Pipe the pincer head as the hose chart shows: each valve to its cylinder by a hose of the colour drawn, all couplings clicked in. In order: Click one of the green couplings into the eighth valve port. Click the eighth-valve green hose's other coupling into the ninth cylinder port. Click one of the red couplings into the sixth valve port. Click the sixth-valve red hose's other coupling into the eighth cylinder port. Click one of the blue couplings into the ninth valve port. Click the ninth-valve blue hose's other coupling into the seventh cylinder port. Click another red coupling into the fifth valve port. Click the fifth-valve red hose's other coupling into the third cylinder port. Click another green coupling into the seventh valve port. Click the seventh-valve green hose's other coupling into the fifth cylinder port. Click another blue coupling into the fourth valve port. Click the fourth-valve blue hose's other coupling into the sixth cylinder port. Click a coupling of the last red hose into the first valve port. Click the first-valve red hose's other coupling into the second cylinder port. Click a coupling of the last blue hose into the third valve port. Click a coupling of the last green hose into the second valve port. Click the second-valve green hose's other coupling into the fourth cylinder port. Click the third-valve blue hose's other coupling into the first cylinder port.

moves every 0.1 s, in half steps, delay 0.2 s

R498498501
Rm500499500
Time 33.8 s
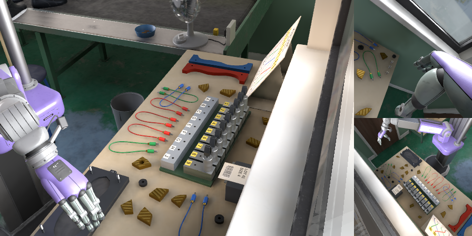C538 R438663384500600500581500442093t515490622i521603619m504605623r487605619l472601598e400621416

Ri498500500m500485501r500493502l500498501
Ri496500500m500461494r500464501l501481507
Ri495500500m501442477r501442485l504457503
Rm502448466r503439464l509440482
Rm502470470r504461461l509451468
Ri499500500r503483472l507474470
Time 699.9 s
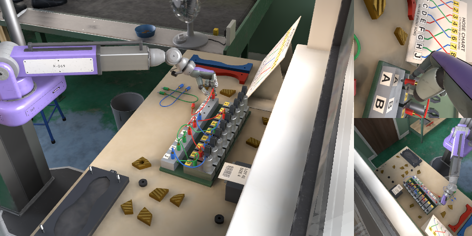C538 R525723577534571438587500549000t516536622i516561622m507533572r492529565l483530558e460682588

hold
hold
R498500498
R500502498
R500504498
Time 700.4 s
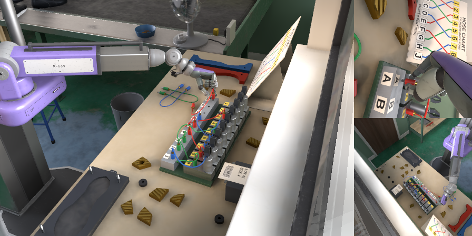C538 R525723577534571438587500549000t516537622i516561622m507533572r492529565l483530558e460683588

Rt501510496i500492498
R498504498t502511496i501491498m500500499l501501500
Rt503512495i502489497r500500498
Rt503513495i502486496m500500498l501500499
Rt503514495i502485496r500500498
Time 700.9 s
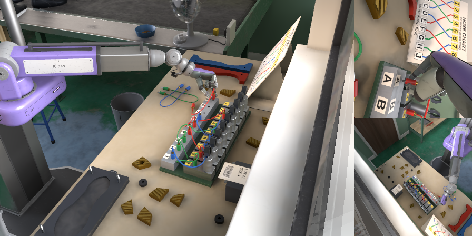C538 R525724577535571438587500549000t514538621i516562622m507533572r492529565l483531558e460683588

Rt503515494i502484495
hold
R499502496t504517493i503482494
Ri503481494
R499504496
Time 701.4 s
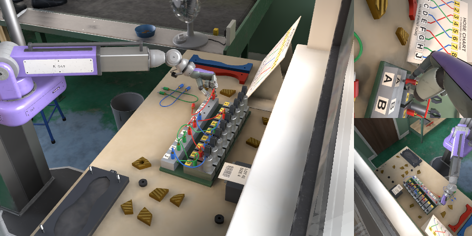C538 R525724577535571438587500549000t514538621i516561622m507533570r492529564l483530557e460683588

hold
R499506496
R499508496
hold
hold
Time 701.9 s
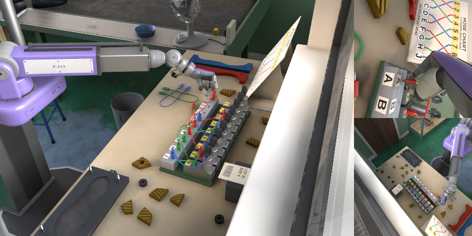C538 R525725577535571438587500549000t514538621i516561622m507533570r492529564l483530557e460684588

hold
R498502498
R496500501t503513495i502486496
Rt501504499i501495499l501500500
R498498498502500502500t500499500i500501500r500500501l500500501
R499496496507500503500r500500501l500500501
